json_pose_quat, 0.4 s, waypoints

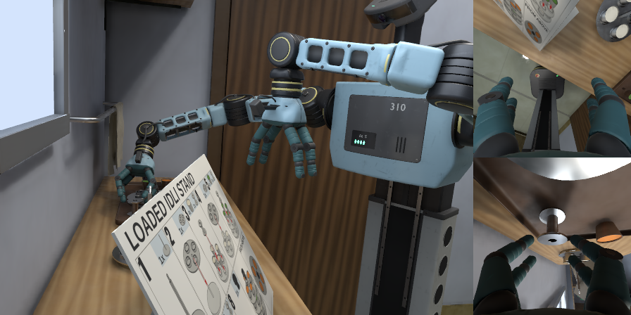R 466 -552 63, 46 49 -74, -73 69 0, 52, tips 19 -34 131, 19 34 131, -19 34 131, -19 -34 131. L 408 -58 246, 0 0 -100, 0 -100 0, 112, tips 19 66 131, 19 -66 131, -19 -66 131, -19 66 131. Base. Camera 1002 455 386, -67 -72 -17, -74 67 7
{"right": {"position": [0.466, -0.552, 0.063], "rotation": [0.332, -0.370, 0.856, 0.143], "gripper": 0.052, "thumb": [0.019, -0.034, 0.131], "index": [0.019, 0.034, 0.131], "middle": [-0.019, 0.034, 0.131], "ring": [-0.019, -0.034, 0.131]}, "left": {"position": [0.408, -0.058, 0.246], "rotation": [0.001, -1.000, 0.000, 0.001], "gripper": 0.112, "thumb": [0.019, 0.066, 0.131], "index": [0.019, -0.066, 0.131], "middle": [-0.019, -0.066, 0.131], "ring": [-0.019, 0.066, 0.131]}, "base": [0.000, 0.000, 0.000]}

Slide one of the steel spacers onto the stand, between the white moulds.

{"right": {"rotation": [0.327, -0.369, 0.858, 0.144], "gripper": 0.042, "thumb": [0.019, -0.028, 0.131], "index": [0.019, 0.030, 0.131], "middle": [-0.019, 0.029, 0.131], "ring": [-0.019, -0.029, 0.131]}, "left": {"rotation": [0.000, -1.000, 0.000, 0.001]}}
